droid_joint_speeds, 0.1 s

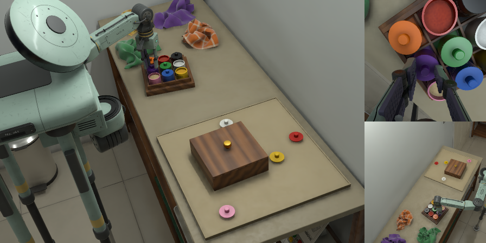R joints -104 101 84 83 -100 -98 -32, 500 504 93, 0 0 -100, 78 -62 0, 30. Torso joints 618. Base. Camera 201 -1272 1290, 16 74 -65, 94 -31 -12

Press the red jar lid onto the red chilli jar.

[0.07, 0.11, -0.13, -0.03, -0.09, -0.15, -0.07, 0.72, 0.000, 0.000, 0.000, 0.00]
